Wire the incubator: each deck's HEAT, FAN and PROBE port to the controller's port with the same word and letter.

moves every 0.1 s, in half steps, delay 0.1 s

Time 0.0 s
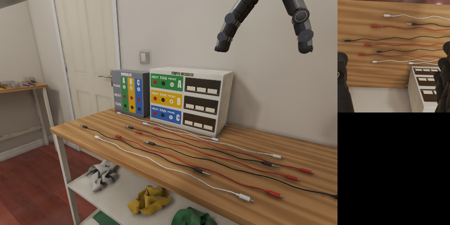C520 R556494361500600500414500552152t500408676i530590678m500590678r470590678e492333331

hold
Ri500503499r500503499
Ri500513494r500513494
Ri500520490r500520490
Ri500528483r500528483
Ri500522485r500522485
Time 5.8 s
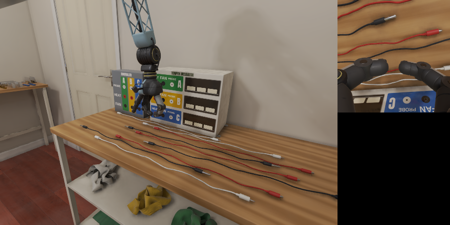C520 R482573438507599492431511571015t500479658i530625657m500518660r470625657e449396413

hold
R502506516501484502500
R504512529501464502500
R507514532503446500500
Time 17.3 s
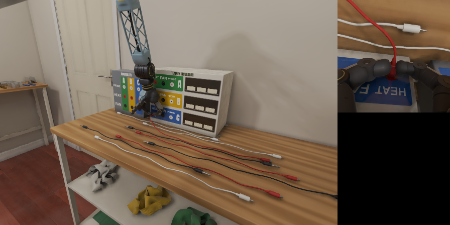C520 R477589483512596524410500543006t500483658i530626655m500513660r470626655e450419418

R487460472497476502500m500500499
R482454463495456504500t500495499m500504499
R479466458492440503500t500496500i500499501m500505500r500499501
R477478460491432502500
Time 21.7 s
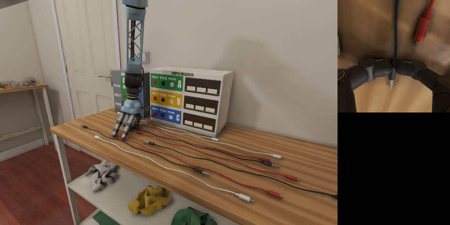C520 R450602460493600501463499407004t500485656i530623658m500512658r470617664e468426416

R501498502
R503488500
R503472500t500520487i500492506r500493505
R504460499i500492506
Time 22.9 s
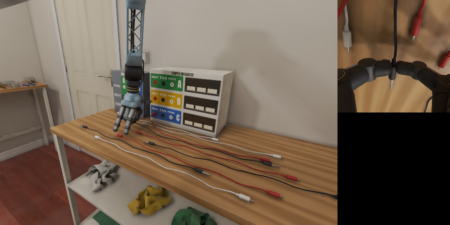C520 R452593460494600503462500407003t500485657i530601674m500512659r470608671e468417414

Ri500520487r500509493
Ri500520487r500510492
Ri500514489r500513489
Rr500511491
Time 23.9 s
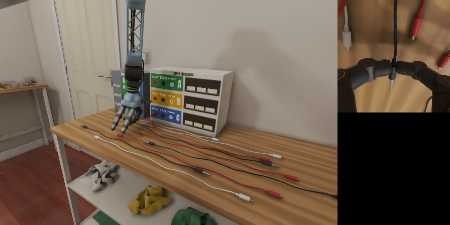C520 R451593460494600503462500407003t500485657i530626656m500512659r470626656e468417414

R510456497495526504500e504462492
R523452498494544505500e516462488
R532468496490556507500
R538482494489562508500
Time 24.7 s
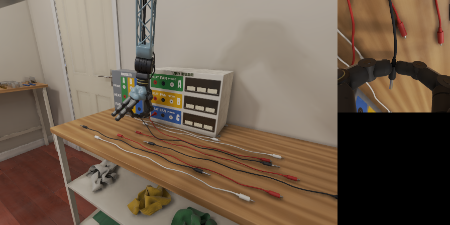C520 R461583459485599500415487448003t500485657i530626656m500512659r470626656e479410409

R539502496497564512500
R538504497498562514500
R539506498501562514500
R541508504501562514500
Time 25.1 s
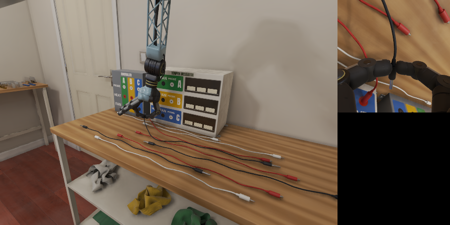C520 R469583458478597505403478492003t500485657i530626656m500512659r470626656e491412404

R538510511502562513500
R537516520504558512500
R535520526504550509500
R529518528505530506500e521530492
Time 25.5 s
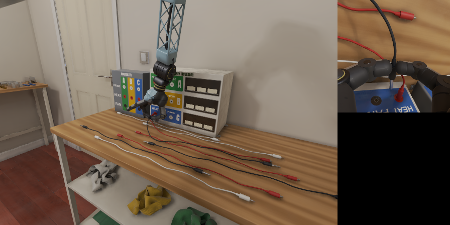C520 R477586460473595517412469535003t500485657i530626656m500512659r470626656e503416398

R520514527e504524502
R509510516e500516503
Re500504500
hold
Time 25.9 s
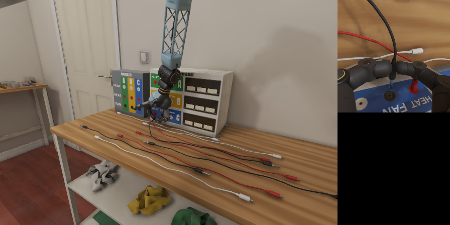C520 R482589466473594523418466546003t500485657i530626656m500512659r470626656e505421397

hold
hold
R506498511
R512496519499500498500
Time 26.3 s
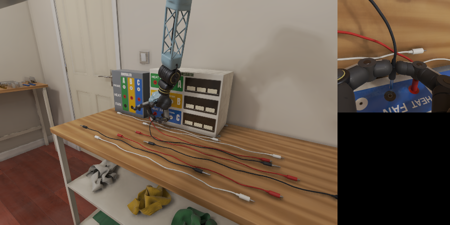C520 R482589466473594523418466545003t500485657i530626656m500512659r470626656e505421397

R513496520
R509498516
R508500514
R507500510
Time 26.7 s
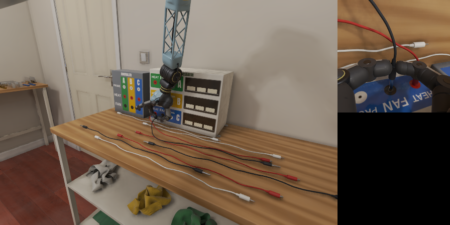C520 R484588469474594522417466545003t500485657i530626656m500512659r470626656e503421399

R506500511
R504500509
R505500506
R505500506502500499500
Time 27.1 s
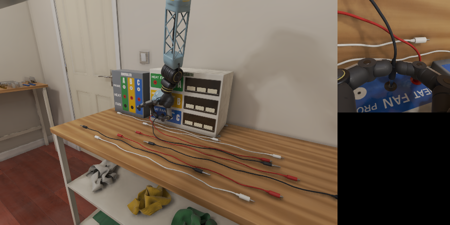C520 R486588472474594522417466545003t500485657i530626656m500512659r470626656e503423399

R507496510508502497500
R511494514514504492500
R514492519520504490500
R513494520522500489500
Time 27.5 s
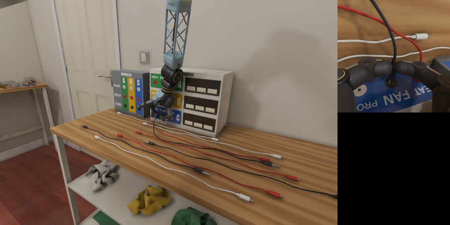C520 R487588473477593527417466545004t500485657i530626656m500512659r470626656e504423398

R513494520520498490500
R515492524518498491500
R515490524512498493500
R513490520
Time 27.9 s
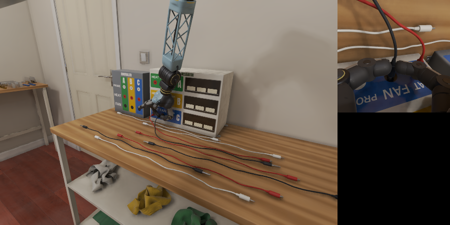C520 R488588476482591538415466540004t500484658i530626656m500511660r470626656e510424394

hold
hold
R506494511
R503496508
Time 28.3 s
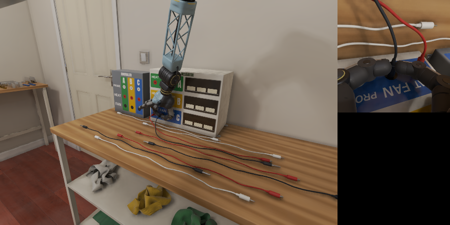C520 R489588477483590539414467539004t500484658i530626656m500511660r470626656e511425394

R502496506
hold
hold
R502498503t500511493m500482489
R501498502t500501500m500499500
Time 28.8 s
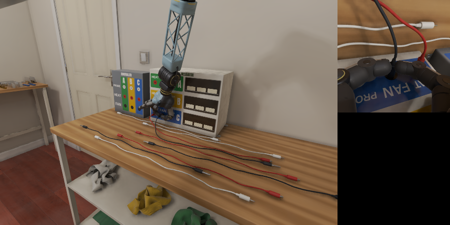C520 R489588477483590540414467539004t500484658i530626656m500511660r470626656e511425394

Rt500499500m500500501
R502496499t500499500m500501500
R500478483500502500500
R495460466496508498500t500499500m500500499
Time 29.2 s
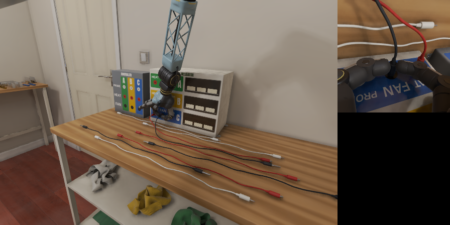C520 R489588476484590540414467539008t500482659i530626656m500514661r470626656e511425393

R485456454491520494500t500495499m500505499
R473468450487532492500t500496500i500499501r500499501
R470476453483538490500m500505500
R471484462481536492500t500499500
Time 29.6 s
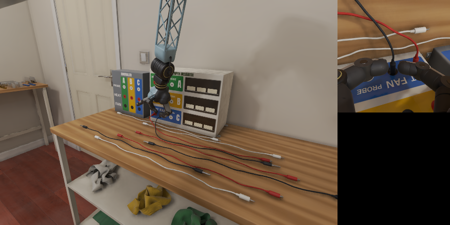C520 R485580467493593536421472555015t500479658i530626656m500517660r470626656e504411396

R471488472484532492500
R470494477485528494500
R470496480484528495500
R470496480485530496500
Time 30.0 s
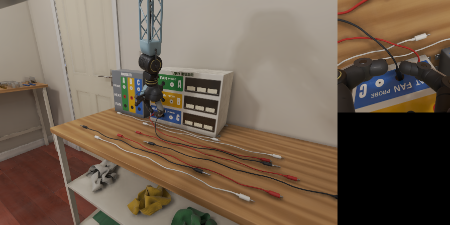C520 R480578461504596527435482573016t500479658i530625656m500519660r470625656e480402406

R468496484485530496500
R471498484483528498500
R470498487484528499500
R468498484484532499500
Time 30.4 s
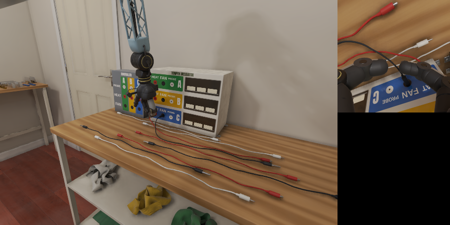C520 R474578457509598515451491587016t500479658i530625656m500519660r470625656e453400413

R463498480483538500500e364522512
R454498479478542501500e370530507
R446500475475548504500e380536503
R437502470473556508500e394548502
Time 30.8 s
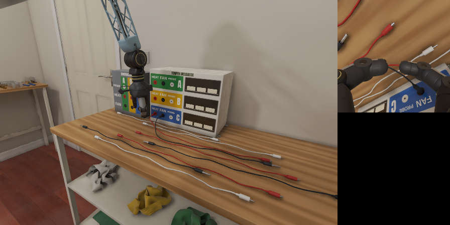C520 R466577452509600499477503597016t500479658i530625656m500519660r470625656e428403416

R443520480476558511500
R464548502478550511500
R488568517484534509500
R504572519
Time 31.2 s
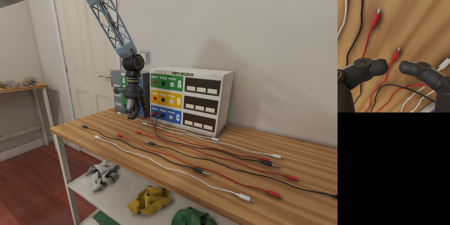C520 R456584450499598481514519597016t500479658i530625656m500519660r470625656e413415417

R505560514
R505544506503500500500e509544506
R502528503
hold
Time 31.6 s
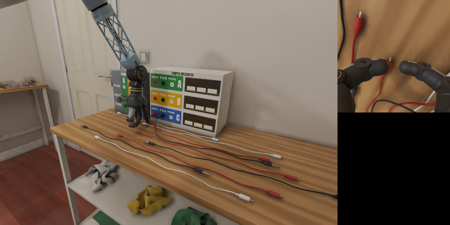C520 R456595452497598479517521596016t500479658i530625656m500519660r470625656e416430420

hold
hold
hold
R500502500
R499504496
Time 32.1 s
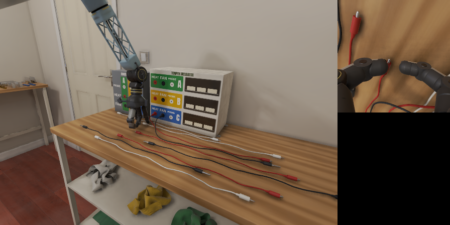C520 R456596452497598480517520596016t500479658i530625656m500519660r470625656e417431420

R490504480
R478502461i500499501r500499501
R472502453r500499501
R471500452i500498502
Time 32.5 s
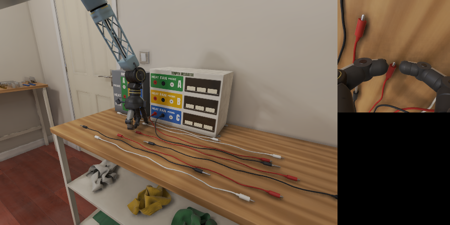C520 R454597449497598481517520597016t500479658i530626656m500519660r470626656e416429419

R472500453
R475500456e485486496
R484498472t500501500i500498502e486496498
R496494491497498500500e490494497
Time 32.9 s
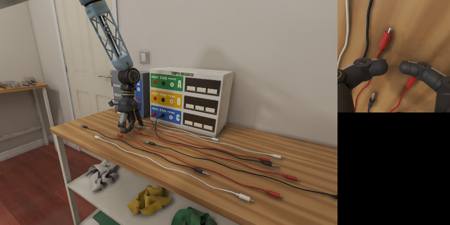C520 R448597439497598481518519597017t500479658i530626656m500519660r470626656e414424419

R502482503498484501500i500498501r500499500e492484496
R504468505500466500500i500499500
R503464508502448499500i500501499r500501499
R504472509504436499500r500503497
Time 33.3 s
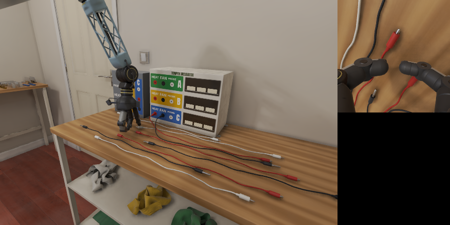C520 R448593438499598481506519598016t500479658i530623659m500519660r470622659e412421418

R507482512504430499500r500503497
R508486511504430499500r500504496
R507488512504430499500r500503497
R508490514504430502500r500503497e516478498
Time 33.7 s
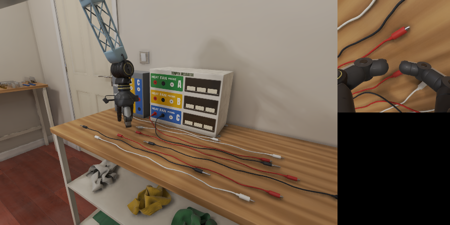C520 R449588441508599486459516590016t500479658i530625657m500519660r470621661e412414417

R509494516504430502500r500503497e524480499
R510496513504430502500
R510496513504430502500r500503497
R510496513502430503500
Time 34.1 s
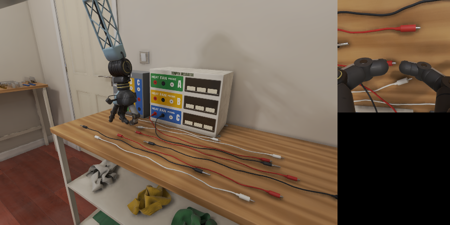C520 R451587444512599494420513559016t500479658i530625657m500519660r470619662e418410417

R508498514504430505500r500503497
R511500514504432505500r500506494
R511498514504432505500
R511498514501430504500
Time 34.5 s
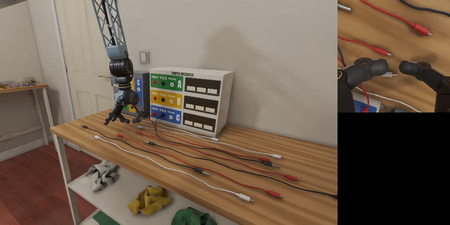C520 R453587447511599502401510512016t500480658i530625657m500519660r470618663e430407417

R511500514499430506500
R511502514499430506500
R512500516500432507500
R512500516500432507500
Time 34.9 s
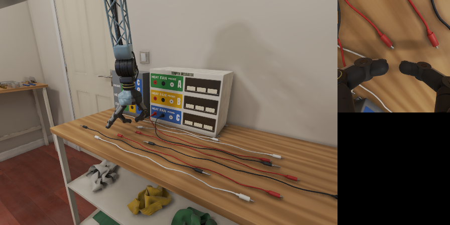C520 R455587450505600506408507462016t500480658i530625657m500519660r470619662e444406416

R513500518499430506500
R510502517498430504500e576512488
R510502520496430505500e573518488
R512502519496432505500
